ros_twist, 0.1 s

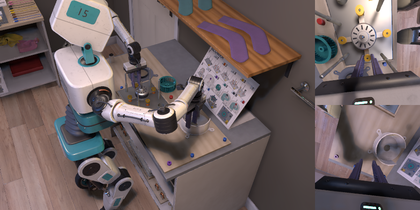R 448 -330 946, 0 0 -100, 96 28 0, 37. L 370 161 864, 0 0 -100, -100 0 0, 24. Base. Camera -227 -1247 2142, 34 64 -69, 89 -46 0

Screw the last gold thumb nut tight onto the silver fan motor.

right_twist: {linear: {x: 0.000, y: 0.000, z: 0.000}, angular: {x: 0.00, y: 0.00, z: 0.00}}
right_gripper: {position: 0.037}
left_twist: {linear: {x: 0.000, y: 0.000, z: 0.000}, angular: {x: 0.00, y: 0.00, z: -0.08}}
left_gripper: {position: 0.000}
cmd_vel: {linear: {x: 0.000, y: 0.000}, angular: {z: 0.00}}
